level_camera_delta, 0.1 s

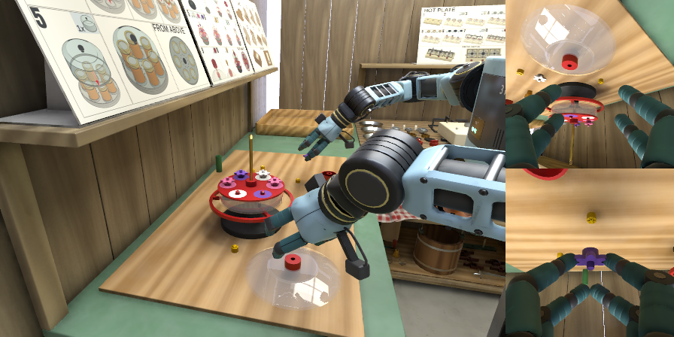R 167 308 947, -64 74 19, -28 0 -96, 26, tips 19 -20 131, 19 22 131, -19 8 127, -19 -8 127. L 67 281 427, -29 74 60, -90 0 -44, 60, tips 19 38 131, 19 -38 131, -19 -38 131, -19 38 131. Base. Camera 427, 0 36 93, 100 1 0

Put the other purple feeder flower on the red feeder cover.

R490473436500497500485t500510497i500485495m500499499r500501499 L500500500500500500501t500500500i500500500m500500500r500500500 B500500500
